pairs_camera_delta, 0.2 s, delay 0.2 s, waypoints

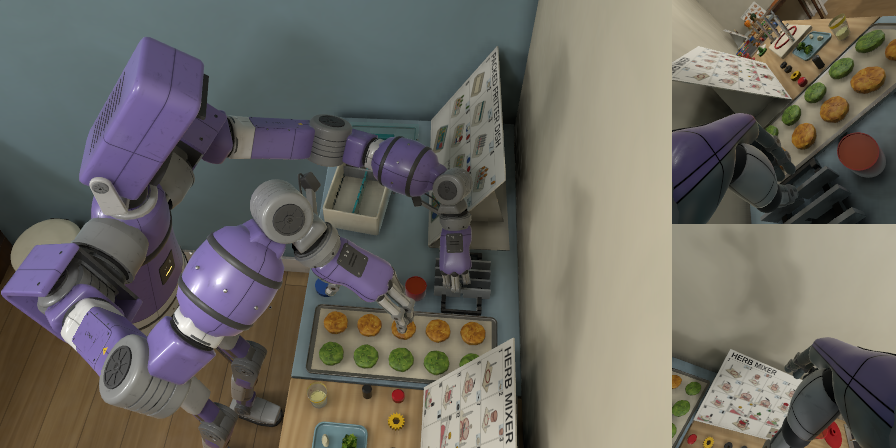R 48 112 1011, 8 59 81, 93 24 -27, 96, tips 15 -12 123, 21 106 124, 4 106 125, -13 107 122. L 261 121 1518, 24 59 77, 13 -81 57, 12, tips 15 -33 124, 24 -60 126, 7 -60 125, -10 -40 66. Base. Camera 1395, -8 -58 -81

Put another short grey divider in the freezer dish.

R: position x=+0 y=+0 z=+0 rotation rx=+0.2 ry=+0.1 rz=+0.1 | L: position x=+0 y=+14 z=+19 rotation rx=+0.3 ry=+0.0 rz=-0.1 grip=+1 thumb thumb_x=+0 thumb_y=+0 thumb_z=+0 index index_x=+0 index_y=+0 index_z=+0 ring ring_x=+0 ring_y=+0 ring_z=+0 | base forward=-1 left=+0 turn_left=+0.0
